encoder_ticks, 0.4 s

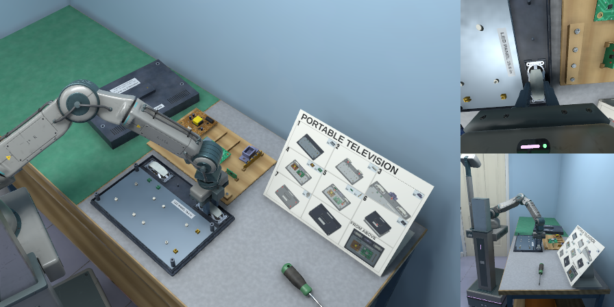R joints 89 58 -40 77 39 59 -151, -171 -574 40, 0 0 -100, 26 -96 0, 26. Torso joints 544. Base. Camera -960 -157 1286, 56 -35 -75, -53 -85 -1
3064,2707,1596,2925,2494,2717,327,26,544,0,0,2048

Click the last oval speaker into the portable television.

3072,2727,1608,2919,2500,2701,326,0,544,0,0,2048
